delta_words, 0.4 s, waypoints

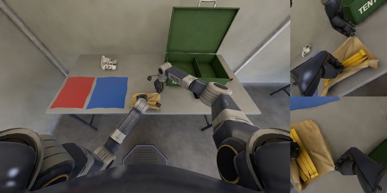R 111 648 461, 19 87 -45, -33 49 80, 0, tips 13 41 125, 20 52 126, 3 48 126, -12 47 122, -28 49 109. L -6 667 361, 0 100 4, -3 4 -100, 0, tips 17 -44 124, 26 -51 126, 5 -48 126, -13 -47 122, -28 -49 110. Base. Head 0 57. Camera 705, 0 84 54, 100 0 0

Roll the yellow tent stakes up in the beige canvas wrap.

R right 0 tipaway 0t504527488i500482492m502492495r500501500l500500500 L right 1 down 1 away 21 tipnear 8t501477489i494514494m500508496r500500500l500500500 B500500500 E501500
